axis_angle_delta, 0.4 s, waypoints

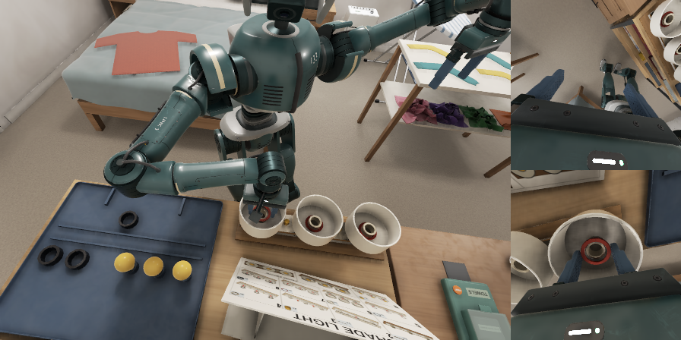R 361 -201 104, 0 -1 -100, -55 -83 1, 53. L 351 332 401, 0 0 -100, 0 -100 0, 110. Base. Camera 609 -397 736, -50 31 -81, 45 89 7

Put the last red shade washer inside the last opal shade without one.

right position: 0.0 0.1 -1.9; gripper: 4.3
left position: 0.0 -0.1 0.0
base: 0.0 0.0 0.0
